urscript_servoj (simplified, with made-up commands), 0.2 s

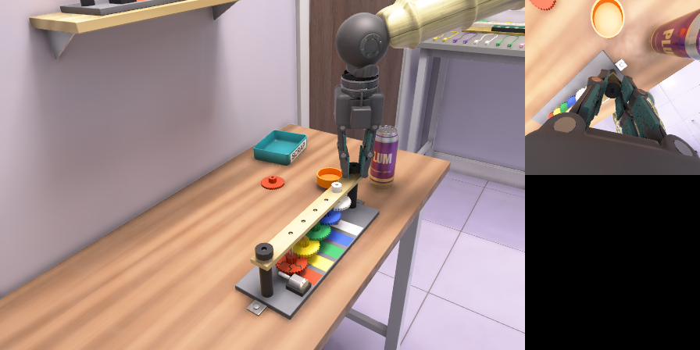R joints 138 34 52 107 -55 -75 -77, 681 -125 110, 0 0 -100, -74 -67 0, 22. Torso joints 398. Camera 294 456 488, 65 -57 -50, -69 -72 -6
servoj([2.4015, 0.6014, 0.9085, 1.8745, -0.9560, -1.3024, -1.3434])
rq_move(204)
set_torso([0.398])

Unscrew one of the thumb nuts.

servoj([2.3433, 0.6363, 0.9890, 1.8726, -1.0044, -1.3559, -1.7728])
rq_move(255)
